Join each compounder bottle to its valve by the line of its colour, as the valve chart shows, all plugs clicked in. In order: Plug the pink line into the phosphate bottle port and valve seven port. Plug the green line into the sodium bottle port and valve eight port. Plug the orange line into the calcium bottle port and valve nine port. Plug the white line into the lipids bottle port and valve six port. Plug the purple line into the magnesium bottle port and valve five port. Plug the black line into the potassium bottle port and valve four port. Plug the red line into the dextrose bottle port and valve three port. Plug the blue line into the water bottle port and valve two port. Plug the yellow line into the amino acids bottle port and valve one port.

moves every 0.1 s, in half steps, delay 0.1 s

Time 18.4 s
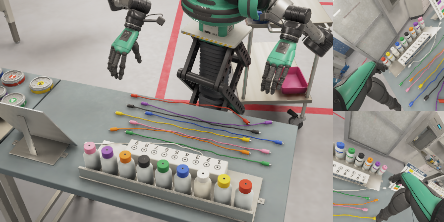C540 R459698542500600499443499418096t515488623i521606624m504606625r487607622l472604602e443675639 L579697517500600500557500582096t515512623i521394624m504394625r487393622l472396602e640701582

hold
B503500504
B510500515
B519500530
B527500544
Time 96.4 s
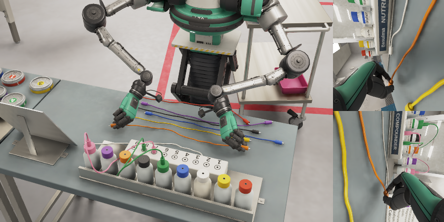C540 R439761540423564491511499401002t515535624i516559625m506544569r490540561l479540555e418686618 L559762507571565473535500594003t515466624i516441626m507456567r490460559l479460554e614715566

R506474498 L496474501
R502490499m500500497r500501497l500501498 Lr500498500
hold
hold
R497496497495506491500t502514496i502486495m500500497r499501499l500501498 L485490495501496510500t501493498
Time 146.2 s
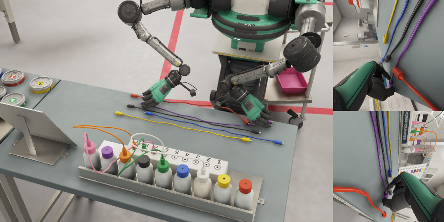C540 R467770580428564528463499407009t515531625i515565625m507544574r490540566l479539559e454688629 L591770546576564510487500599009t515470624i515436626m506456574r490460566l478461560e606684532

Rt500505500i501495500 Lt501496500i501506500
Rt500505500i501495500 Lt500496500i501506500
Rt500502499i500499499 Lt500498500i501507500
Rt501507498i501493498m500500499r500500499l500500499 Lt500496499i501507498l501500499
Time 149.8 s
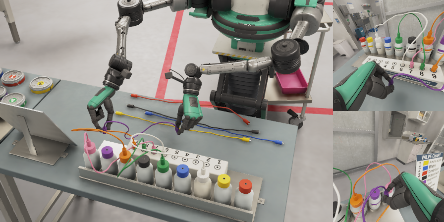C540 R438725488518584449409494459002t515536624i516560625m507545563r490543556l478541551e458679609 L497751515452586483468501595003t515466624i516442626m506455563r490457556l478458551e595692539

R510522454479512482500 L466506480491498529500e500550519
R508516474486508490500 L480504486494498519500e505536513
R505510485492504494500t501512496i502488496 L492504490496498512500e505524509
Rt501507498i501493498l500501500 Lt501489497i502512496e504514505
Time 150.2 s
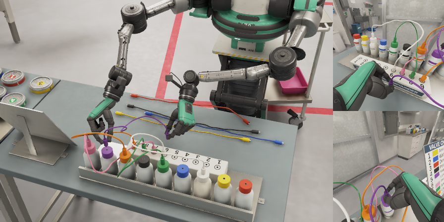C540 R440728481522575438406499465002t515536624i516560625m507545563r490543556l478541551e461682604 L491751511440577478466500594003t515466624i516442626m506455563r490457556l478458551e595700542

Rt501505499i501495499m500500501 Lt500494498i501507498
Rr500500501l501500501 Lt501493498m500501501l501500501
Rm500499501 L500500500r500500501
Rm500499501l501499501 Lm500501502
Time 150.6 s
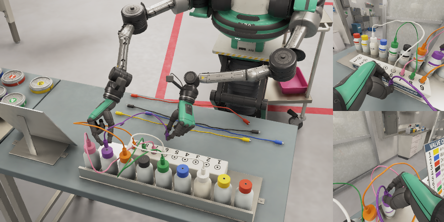C540 R440728481522575438406499465003t515535624i516561625m507545563r490543557l478542551e461682604 L491752511440577478466500594003t515466624i516442626m506455563r490457556l478458551e595700543

hold
hold
R502504499
R502508499
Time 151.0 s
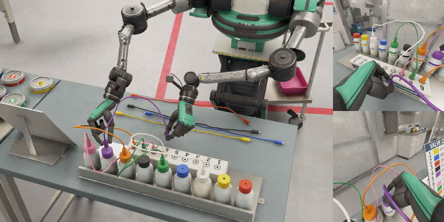C540 R440729481522576438406499465003t515535624i516561625m507544564r490543557l478541552e461682604 L491752511440577478466500594003t515466624i516442626m506456565r490457557l478458552e595700543

R502508499
R500504500
R500504500
R502506499
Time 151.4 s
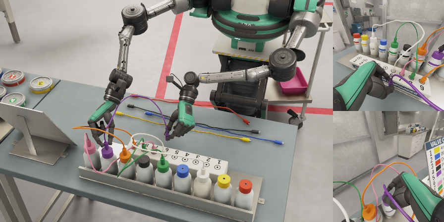C540 R440730481522575438406499465003t515535624i516561625m507544564r490543557l478541552e461683604 L491752511440577478466500594003t515466624i516442626m506456565r490457557l478458552e595700543

R502506499
R500506500
R500506500t501507498i501492498
Rt501509497i501490497
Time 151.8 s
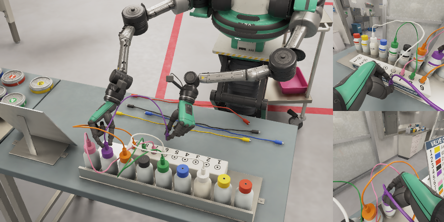C540 R440731481522575438406499465002t516535624i516560625m507544564r490543557l478541552e461683603 L491751511440577478466500594003t515466624i516442626m506456565r490457557l478458552e595700543

Rt500510497i501489497m499501499r500500499l500501499
Rt500512496i501488496
Rt501516495i503483494
R501508502t502525490i505475489
R499512503t502527488i505473487
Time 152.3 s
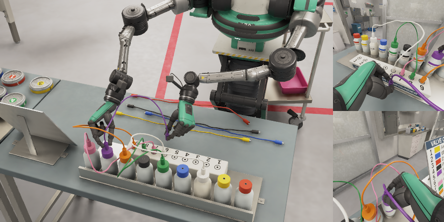C540 R440731481522575438406499465002t516536624i516560625m506545563r490543556l478542551e461683603 L491752511440577478466500594003t515466624i516442626m506456565r490457557l478458552e595700543

R499518503t503528487i506471486
R500522500t502527488
R502526499i505472487
R502530499
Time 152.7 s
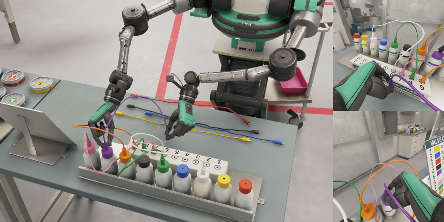C540 R440732481522575437406498465000t517537624i516560625m506545563r490543556l478542551e462684603 L492751511440577478466500594003t515466624i516442626m506456565r490457557l478458552e595700543

R504526499
hold
R502512499
R500506500
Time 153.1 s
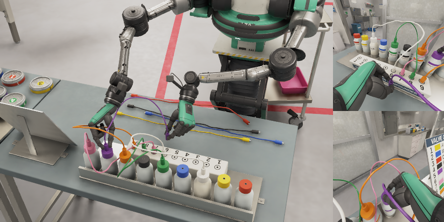C540 R440733481522575437406498465000t517537624i516560625m506545563r490543556l478542551e462684603 L492751511440577478466500594003t515466624i516442626m506456565r490457557l478458552e595700543

R500500500
R500496500
R500496500
R500496500t501524490i505474489
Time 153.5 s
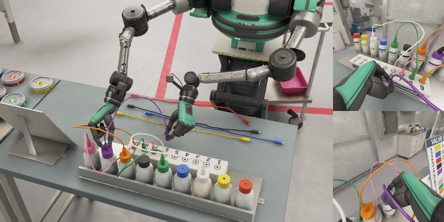C540 R440733481522576438406499465001t516537624i516560625m506545563r490543556l478542551e461684604 L491752511440577478466500594003t515466624i516442626m506456565r490457557l478458552e595700543

Rt500516494i503482493m500500499r500501499
Rt499512496i502486495
Rt500512496
hold
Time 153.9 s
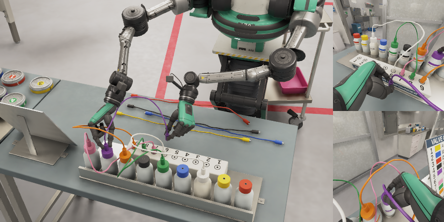C540 R440732481522576438406499465002t515536624i516560625m506545562r490544556l478542551e462684603 L491752511440577478466500594003t515466624i516442626m506456565r490457557l478458552e595700543

R501496502
hold
hold
Rt501511496i502488496
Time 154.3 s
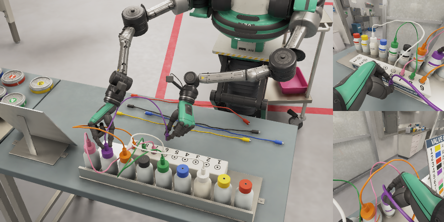C540 R440732481522576438406499465003t515535624i516560625m506545562r490544556l478542551e461684604 L491752511440577478466500594003t515466624i516442626m506456565r490457557l478458552e595700543

R501498502t500504499i500496499
Rt500499500i500501500
R500496506t500499500i500501500
R495490517t500498500i500502500
R493484528t500498500i500502500
R490478533497504499500t500494500i499505500m500500502r500499501l500499501 L499498498
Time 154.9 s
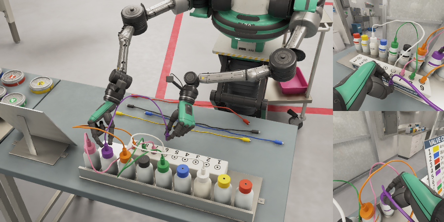C540 R439731484522575438406499465006t514533625i516562626m506545562r490544556l478542551e460683607 L491752511440577478466500594003t515466624i516442626m506456565r490457557l478458552e595700543

R491470535496506499500t500493500m500497504r500499502 L499496492500498500500e499510504
R489452555493508498500m500499505r500499505l500499504 L500492483500496500500e500512506
R488438580490510497500m500499508r500497505l501497505 L505492477500494500500e501510504
R494442606489512498500i500501500r500498506l501498506 L510488475499494503500
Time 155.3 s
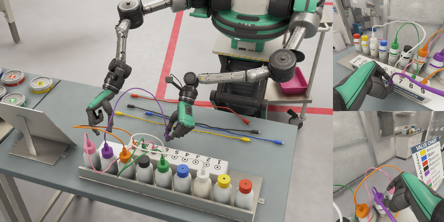C540 R437721495519572433404498471014t514526625i515567626m506543568r490541560l478540555e455680620 L491750508440577477464500593003t515466624i516442626m506456565r490457557l478458552e595702544

R505462619489512498500m500500505r500499505 L516486478499494503500
R522492624488512496500l500501503 L518484479500494500500
R537522618488512496500m500500502r500500502l501500502 L521486480500494500500
R553552604489510498500 L522490479501494502500
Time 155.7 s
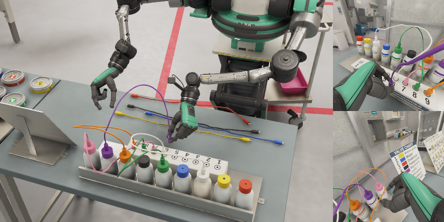C540 R440718519513565426402497480015t514526625i515568626m506543573r490540565l478539559e453677644 L495748503441576474460500592003t515466624i516442626m506456565r490457557l478458552e598702542

R563574588489510498500 L521492476501494502500
R570592569490512495500m500501501 L518498473500494500500
R570596548490512495500 L512502473498494501500
R555576525491508499500 L505504479
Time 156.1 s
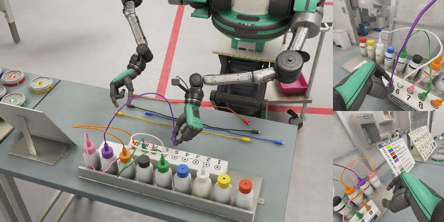C540 R453735533508559420401498489015t514526625i515568626m506543574r490540566l479539560e454678651 L498747498441576471456500590003t515466624i516442626m506456565r490457557l478458552e600702541

R537550508494504500500 L501504485500498500500
R527534499496504499500 L499502490500498500500
R527534497497504499500 L499502492
R527534497497504499500e504536482 L499502492500498500500
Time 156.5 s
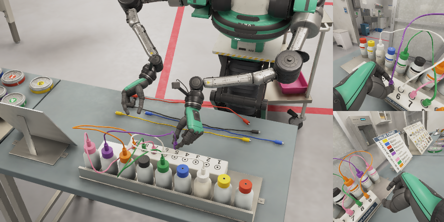C540 R460745534505556417400498492015t514526625i515568626m506544574r490540566l479539560e454683646 L498748495441575470455500589003t515466624i516442626m506456565r490457557l478458552e599702541

R526534495497504499500e509550490 L499504490500496500500
R534544488495506498500e517574488 L498504488
R543554477491508499500e526592476 L497506484501496502500
R540550475491510499500e529588475 L497506484501496502500
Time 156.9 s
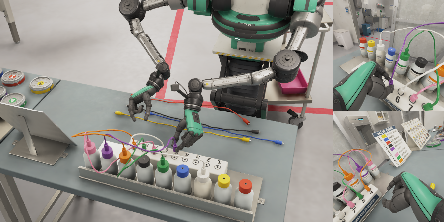C540 R466753531502553415400499496015t514526625i515568626m506544574r490540566l479539560e457697643 L498749493442575469453500588003t515466624i516442626m506456565r490457557l478458552e597702542

R530534477493508498500e526564478 L496504489
R517518483496504499500e518538485 L498502494498498501500
R509508490 L499500498
hold
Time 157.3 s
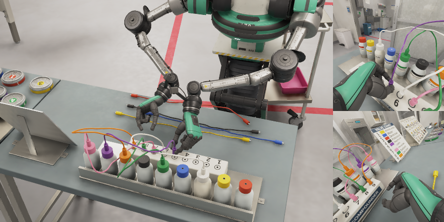C540 R470757528499550413400499500015t514526625i515568626m506544574r490540566l479539560e461706639 L497749491442575468452500587003t515466624i516442626m506456565r490457557l478458552e596701543

hold
R502500499
hold
hold
